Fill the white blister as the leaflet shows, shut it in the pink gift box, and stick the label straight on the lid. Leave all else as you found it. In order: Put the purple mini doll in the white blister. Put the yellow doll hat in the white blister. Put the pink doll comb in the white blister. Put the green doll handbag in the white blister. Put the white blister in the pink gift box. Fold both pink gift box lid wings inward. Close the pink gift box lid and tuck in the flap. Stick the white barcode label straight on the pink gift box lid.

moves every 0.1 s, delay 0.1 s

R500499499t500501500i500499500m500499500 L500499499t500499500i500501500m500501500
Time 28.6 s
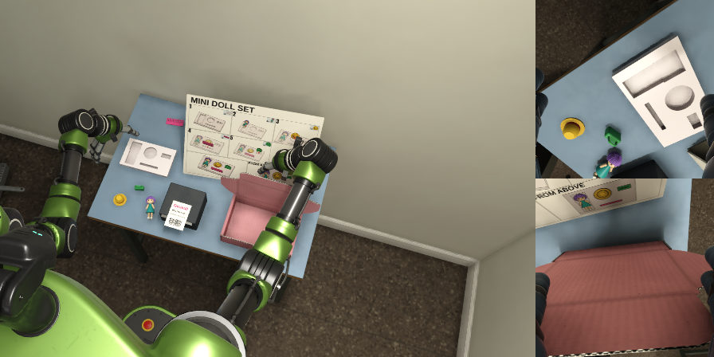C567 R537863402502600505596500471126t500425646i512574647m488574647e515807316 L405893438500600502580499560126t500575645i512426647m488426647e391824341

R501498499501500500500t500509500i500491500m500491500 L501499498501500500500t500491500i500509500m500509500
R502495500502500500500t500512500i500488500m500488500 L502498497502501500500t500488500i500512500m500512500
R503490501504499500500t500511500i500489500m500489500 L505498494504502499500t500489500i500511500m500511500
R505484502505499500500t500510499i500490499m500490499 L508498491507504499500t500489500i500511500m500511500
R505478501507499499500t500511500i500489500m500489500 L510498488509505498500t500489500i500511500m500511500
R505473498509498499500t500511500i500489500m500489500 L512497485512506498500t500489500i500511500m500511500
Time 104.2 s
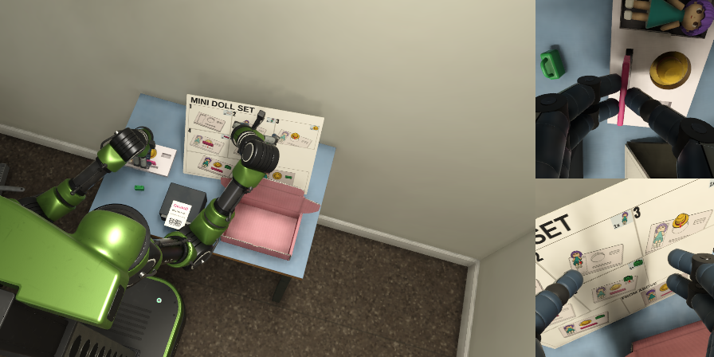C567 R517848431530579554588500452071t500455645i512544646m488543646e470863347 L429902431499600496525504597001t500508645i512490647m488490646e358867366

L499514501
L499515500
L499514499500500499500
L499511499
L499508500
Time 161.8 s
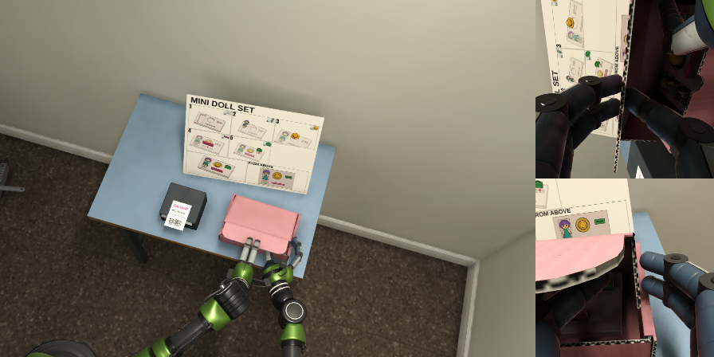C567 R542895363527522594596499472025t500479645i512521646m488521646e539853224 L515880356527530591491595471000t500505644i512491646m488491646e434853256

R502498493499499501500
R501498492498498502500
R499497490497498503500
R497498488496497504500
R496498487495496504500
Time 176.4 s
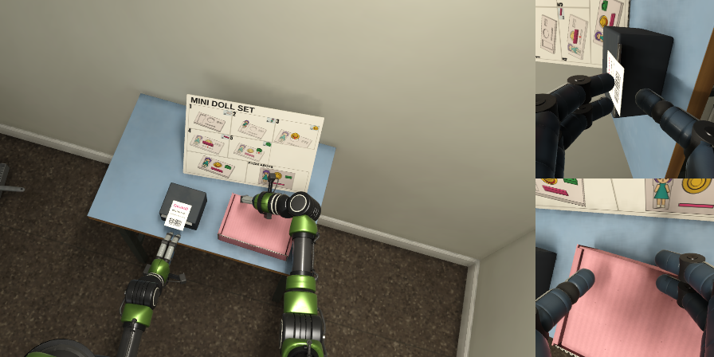C567 R519887394477588542597522506047t500467645i512532647m488532647e543832286 L454898362528528592492596474018t500518646i512483647m488483647e429850231

R503480488478512510500t500512500i500488500m500488500
R503481488479512510500t500502500i500498500m500498500
R502482490481511509500t500511496i500491497m500491497
R502488491485508507500t500502500i500499500m500498500
R501491494490505504500t500511497i500491498m500491498
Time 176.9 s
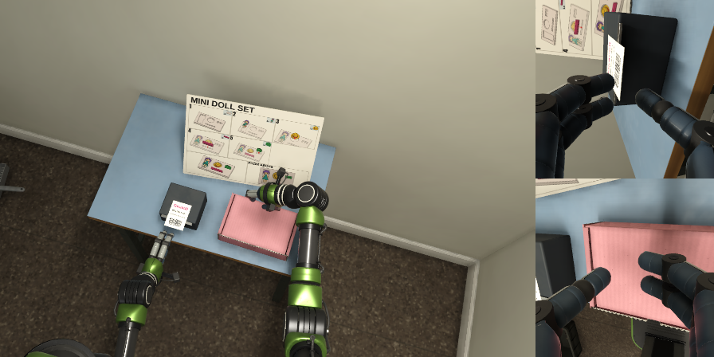C567 R520880389470594517592533480022t500480645i512519646m488520646e545829290 L451898363527526593493596475018t500518646i512483647m488483647e431850231

R501495496495503502500t500499502i500500501m500500501
Rt500504499i500496499m500497499
Rt500512495i500490497m500490497 L500499499501500500500
Rt500497501i500501501m500501501
Rm500503502
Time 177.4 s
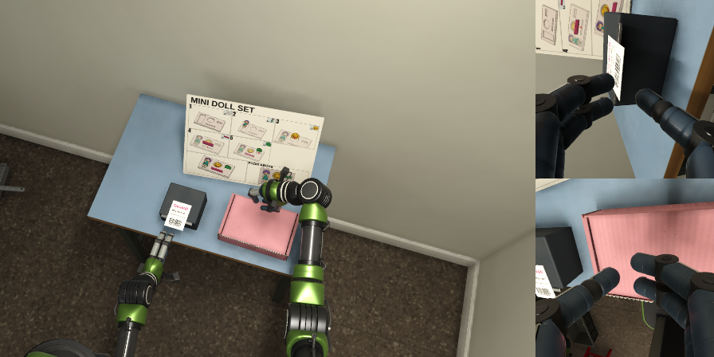C567 R520877388468594510590534472005t500490643i512512645m488513645e545828291 L451898363527526593493597475018t500518646i512483647m488483647e430850231

hold
L501500501
L503500504
L506501509500499500500
L508502515
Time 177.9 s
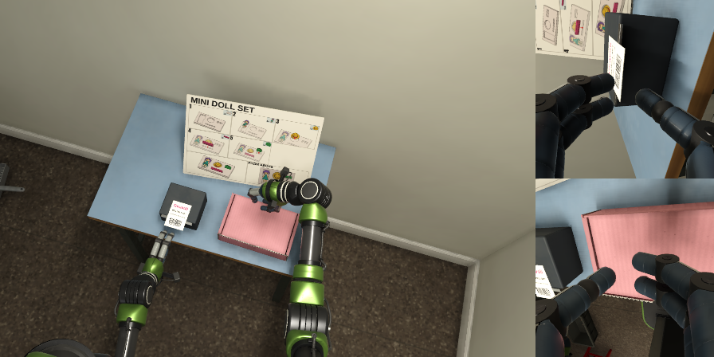C567 R520878388468594510590534472014t500483645i512515646m488515647e545828291 L451898364527526593493597475018t500518646i512483647m488483647e430850231

L509503519499499500500
L508502520
L506502517
L504501512
L503501507
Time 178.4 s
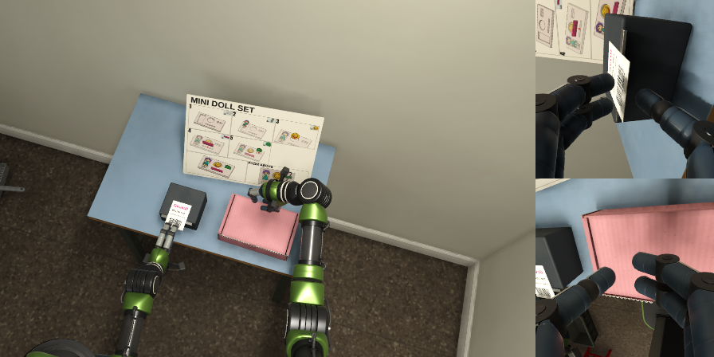C567 R520878388468594510590534472015t500483645i512515646m488515647e545828291 L454899371526526593493597475018t500518646i512483647m488483647e430852239

hold
hold
hold
L500499499t500496500i500504500m500505500
Lt500495500i500505500m500506500
Lt500495500i500505500m500506500
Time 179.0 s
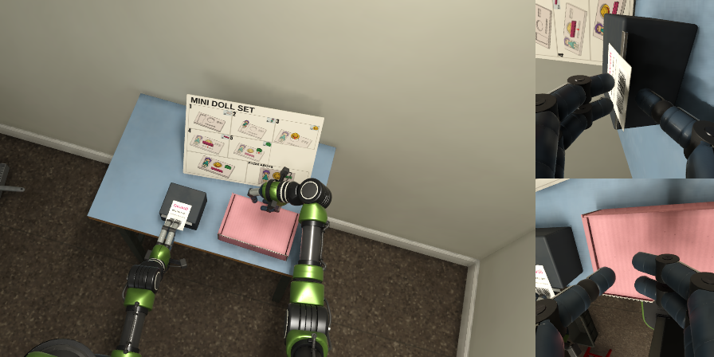C567 R520878388468594510590534472015t500483645i512515646m488515647e545828291 L455900374526526593493596475018t500518646i512483647m488483647e431852242

Lt500495500i500505500m500506500
Lt500495500i500505500m500506500
Lt500495500i500505500m500506500
Lt500495500i500506500
Lt500498499i500501499m500503498
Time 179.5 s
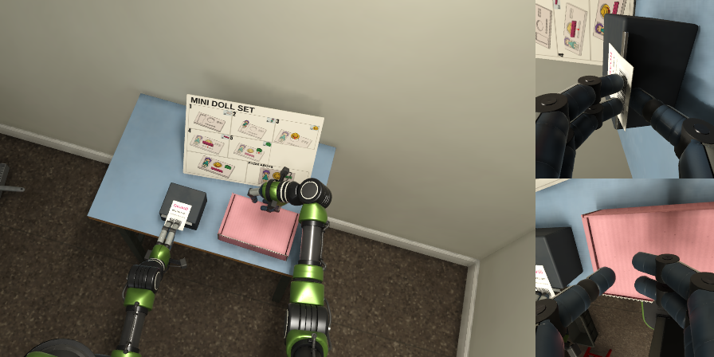C567 R520878388468594510590534472015t500483645i512515646m488515647e545828291 L454900374526526593493596474001t500510646i512491647m488492648e431852242

Lt500495497i500504498m500506497
Lt500491495i500506496m500509495
Lt500490495i500507497m500510496
Li500507497
hold
